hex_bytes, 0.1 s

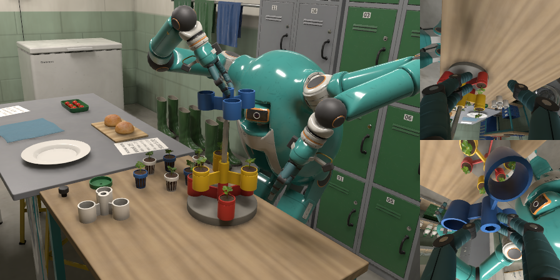R 59 277 1167, 55 83 -4, 10 -1 100, 23, tips 0 -21 145, 12 19 147, -12 19 146. L 203 474 960, -38 90 21, -48 0 -88, 61, tips 0 40 146, 12 -39 147, -12 -39 147. Base. Camera 675, 1 35 94, 100 -3 0

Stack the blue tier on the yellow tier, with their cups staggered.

8207F781A82583380CEE980080080080080080080080080080080080080080080081F800800800800800800800800800800800800
